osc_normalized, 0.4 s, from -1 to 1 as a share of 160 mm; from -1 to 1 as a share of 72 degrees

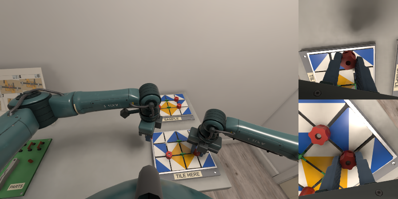R 366 -205 39, 0 1 -100, -43 -90 -1, 27. L 399 -1 115, 0 0 -100, 97 -24 0, 25. Base. Head 0 42. Camera 113 0 572, 74 0 -67, 0 -100 0

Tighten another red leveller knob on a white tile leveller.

[-0.001, 0.000, 0.000, -0.004, -0.005, -0.020, 1.00, 0.000, 0.000, 0.000, 0.000, 0.000, 0.000, 0.99, 0.000, 0.000, 0.000, 0.000, 0.000]
